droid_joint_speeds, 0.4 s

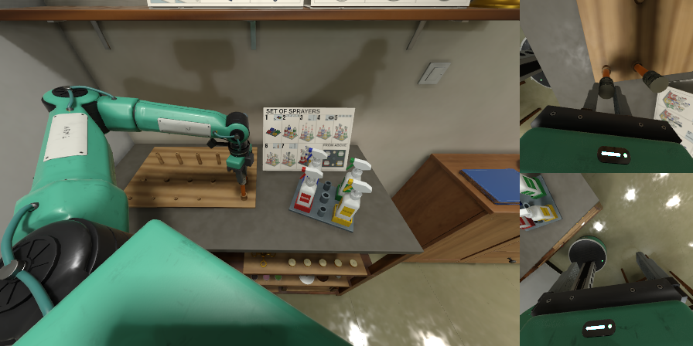R joints -9 130 25 112 131 -87 33, 452 -366 1293, 0 0 -100, 0 -100 0, 110. L joints 103 64 -112 121 -90 79 -24, 480 315 1010, 0 1 -100, 99 17 0, 27. Torso joints 696. Base. Head 29 46. Camera 125 39 1488, 61 34 -72, 49 -87 0

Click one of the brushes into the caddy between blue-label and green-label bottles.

[-0.01, 0.00, 0.00, -0.01, 0.00, 0.00, -0.01, 0.00, 0.23, -0.16, 0.14, -0.10, 0.31, 0.22, 0.02, 1.00, 0.000, 0.000, 0.000, 0.000, 0.00, 0.00]
